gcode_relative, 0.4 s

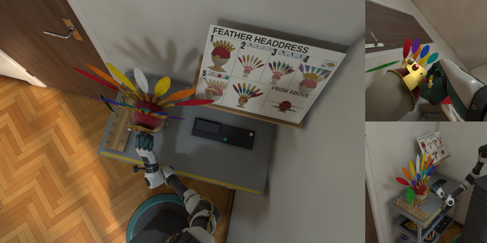R 374 -409 188, 44 -90 7, 39 26 88, 6, tips 17 32 107, 18 60 109, 7 45 63, -10 43 56, -22 42 51. Base. Camera 115 -297 1171, 16 -23 -96, -80 -60 1

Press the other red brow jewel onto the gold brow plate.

G91 G1 X2.5 Y-8.3 Z0.5 A0.0 B0.0 C0.0 S0.0
M100 (base) -0.1 0.3 0.0
